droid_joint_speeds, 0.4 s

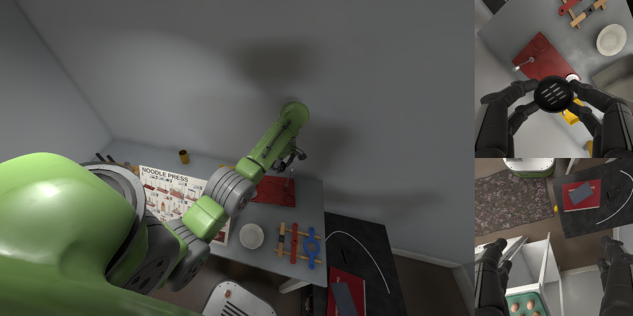R joints 71 -26 87 54 117 151 45, 207 -563 260, 0 0 -100, 100 1 0, 126, tips 18 -74 147, 18 74 147, -18 74 147, -18 -74 147. L joints -11 15 70 21 50 -134 36, 593 97 278, 0 0 -100, -91 41 0, 40, tips 19 28 146, 18 -28 146, -18 -28 146, -18 28 146. Torso joints 839. Base. Head 28 50. Camera 103 31 881, 56 30 -77, 47 -88 0

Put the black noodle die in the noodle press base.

[0.00, -0.04, 0.03, 0.03, -0.01, 0.01, -0.01, 0.00, 0.000, 0.000, 0.000, 0.000, 0.000, 0.000, 0.000, 0.000, 0.000, 0.000, 0.000, 0.000, 0.02, -0.02, 0.02, 0.01, 0.01, -0.01, -0.01, 0.80, 0.000, 0.000, 0.000, 0.000, 0.000, 0.000, 0.000, 0.000, 0.000, 0.000, 0.000, 0.000, 0.000, 0.038, -0.137, -0.070, 0.00, 0.00]
